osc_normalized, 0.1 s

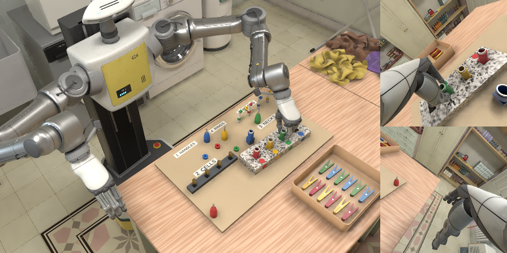R 567 -405 249, 0 0 -100, 100 -8 0, 104, tips 9 -10 133, 25 112 135, 7 113 135, -11 113 131. L 719 256 75, -1 0 -100, -95 32 1, 11, tips 15 -31 134, 17 -68 135, 7 -49 67, -11 -46 60. Base. Camera 1128 -572 1076, -51 45 -73, 70 71 -6

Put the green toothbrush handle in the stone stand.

[0.000, 0.000, 0.000, 0.000, 0.000, 0.000, -1.00, 0.000, 0.000, 0.000, 0.000, 0.000, 0.000, 0.000, 0.000, 0.000, 0.000, 0.000, 0.000, 0.000, 0.000, 0.000, 0.001, 0.001, 0.015, 0.73, -0.003, 0.015, 0.000, 0.000, -0.017, 0.002, 0.000, 0.000, 0.000, 0.000, 0.000, 0.000, 0.000, 0.000, 0.000]
